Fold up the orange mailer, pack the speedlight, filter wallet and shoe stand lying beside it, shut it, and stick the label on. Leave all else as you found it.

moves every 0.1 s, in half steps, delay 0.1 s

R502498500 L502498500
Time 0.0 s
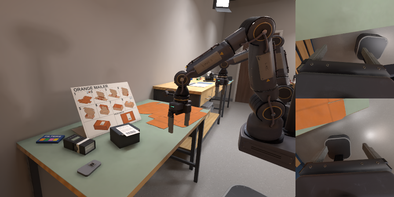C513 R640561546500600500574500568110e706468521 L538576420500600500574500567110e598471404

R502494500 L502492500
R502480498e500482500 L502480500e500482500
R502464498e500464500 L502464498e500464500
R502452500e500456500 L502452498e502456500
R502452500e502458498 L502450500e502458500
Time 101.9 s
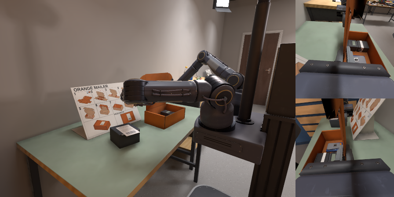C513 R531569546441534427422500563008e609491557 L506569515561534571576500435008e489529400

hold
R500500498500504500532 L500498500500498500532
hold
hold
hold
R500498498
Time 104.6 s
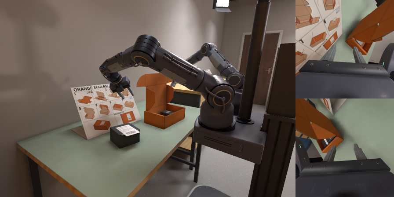C513 R553553587458579455478539590059e610477548 L469553487537579550592461494058e499489401

R496474518504524472504 L482472502472476500504
R494472512506522474500 L486472504474476502500
R490472504506522476504 L494472508476478502505
R486470496508524476500 L502470514476476504500
R484470488510526478506 L508468518476474506505
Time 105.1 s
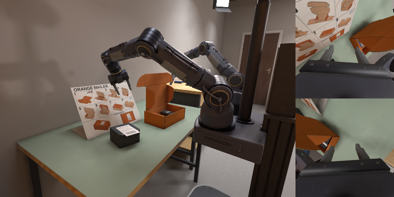C513 R551545591470590468508536593067e604474541 L465545489527590535590464525067e503481411

R482468482510526480500e472480458 L514468522478474506500
R480468478510526480505 L520468526478474506506
R478468476510526480500 L520466526478474508500
R478466472512526480505 L524466528478474508505e518486544
R478470466512526480500 L530470528478474508500
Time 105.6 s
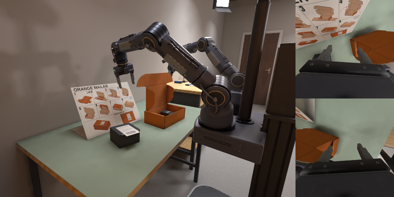C513 R545537586483597483538522590083e597468529 L469536496513597520582478553083e509475422

R474476450512526480500 L544476534478474508500
R474486434512524482500 L560486536480476508500
R471494418512524484500 L576494540484478510500
R473500408512522486500 L586500541486480510500
R482502428508514492503 L568502532490484508500
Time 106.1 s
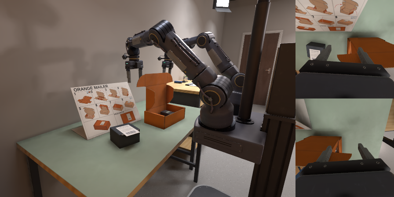C513 R537533569497600497561504579083e592462512 L484532506502600503568496573083e518469434

R492502464504506496500 L534502516
R500500492
hold
hold
L504498498
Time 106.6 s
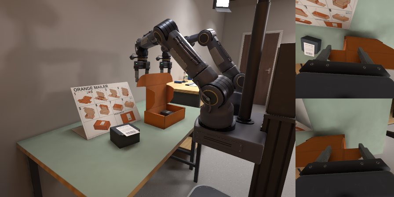C513 R535533562501600500564499576086e591462508 L491533509500600500564500577083e519469436

hold
hold
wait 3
L504498500
hold
hold
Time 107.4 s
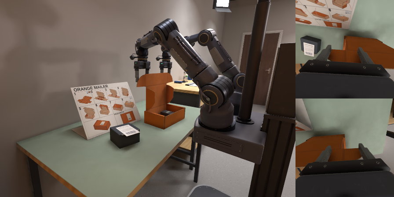C513 R535533562500600500564500577086e591462508 L491533509500600500564500577083e520468436

L502500500
hold
R506498494500500502500 L506498496
R528500474496500504500e524482484 L532498478504500496500
R552502450490502508500e552464476 L560502458510502490500
R562508438486502514500e572458482 L572508448516502488500
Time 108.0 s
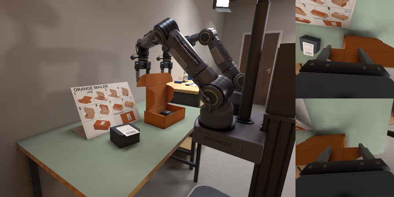C513 R539534559498600498564503576086e598457505 L496533507502600502564497576083e521465429

R560516438484500514500 L570516452518500486500
R556526440482500514500 L568526456518500484500
R554532442480500514500 L566534456518500484500
R554538446482500514500 L562540456516500484500
R552546448482500514500 L560544458516500484500
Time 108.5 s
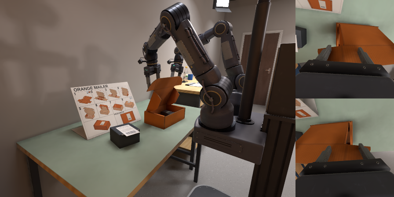C513 R554540542485597482563524574086e618449505 L514540494515597519563476574083e527459410

R548552450482500514500 L558550462516500484500
R544556454484500514500 L552556464516500486500
R540558460484500514500 L546560468516500486500
R536562462482500514500e496508528 L544564470516500486500e474518478
R534568466482500514500e478512534 L540568474516500486500
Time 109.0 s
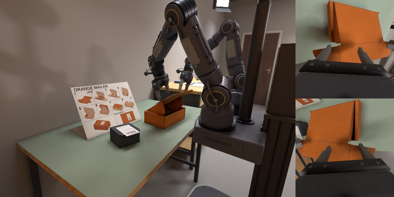C513 R566556530471590467558544569086e625450512 L528556484528590534558456568083e526460401

R528572470484500514500 L534570478516500486500
R524576474484500514500 L532574480516500486500
R520576478484500514500 L526576484516500486500
R516578482486500512500 L520578488516500486500
R512574486486500512500 L516576492514500488500
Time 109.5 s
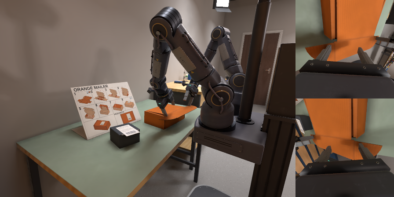C513 R573577523460579453551561560085e614460529 L536577479539579547551438560083e508476397

R506562486 L514564496508500492503
R498548488496500502500e466542536 L514546504
R498530492e474528520 L508530504
R500520498500500502500e486520514 L504520502
R500510500500500502497 L502510500
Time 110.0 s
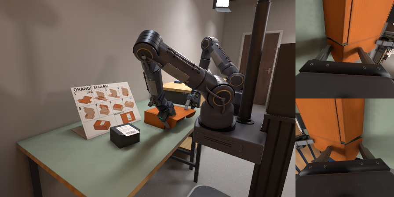C513 R573590520457574449548567556086e607470539 L539590480543574551548433556086e499489399

R502504500500500500508 L502504500500500500497
L500504500498500500508
hold
R502504500
hold
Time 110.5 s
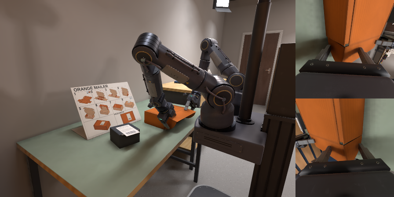C513 R573591520455573448547568556085e607471540 L539590480544573552548432555086e499490398

L500504498498498502490
hold
L500504498496500500500
hold
L498506498496500502503
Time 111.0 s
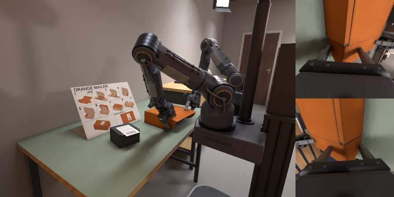C513 R573591520455573448547568556085e607471540 L539590480544573552548432555078e499490398

hold
hold
hold
R502502500 L500500498492498506500
R502502500502500498500 L498498496490498508500
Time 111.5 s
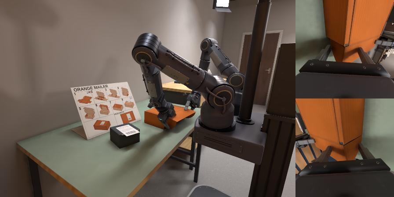C513 R573590520455573448547568556085e607471540 L539590480544573552548432556086e499489399

R502502500498500500500 L498500498494500504500
R500502498496500502500 L500502500500500500497
R500504498496500502500 L500502500504500498496
R500504498496500502500 L500502500504500496509
R500504498496500504500 L500504500504500496500
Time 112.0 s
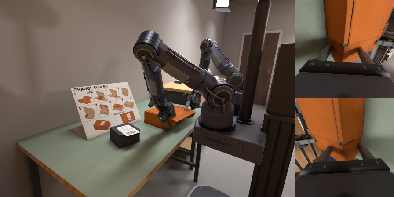C513 R573591520454570446545571553085e607473542 L539590480543574552548432556083e499490398

L500504500502498496503
R502502500500500500500 L500504500498498500500
R502502500502500498500 L500500498494500506500
R502502500504500496500 L500498498492500508500
R502500500506500494500 L500498498492500506500
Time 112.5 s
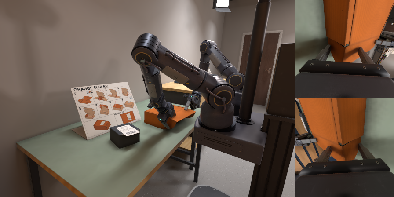C513 R573591519452568445544573552085e607473543 L539590479543574551548433556086e500488399

R502500502506500494500 L500498498494500504500
R502500502506500494500 L500498498494500504500
R502498502506500494500 L500496498492500506500
R502498502506500494500 L500496498494500506500
R502498500506500496500
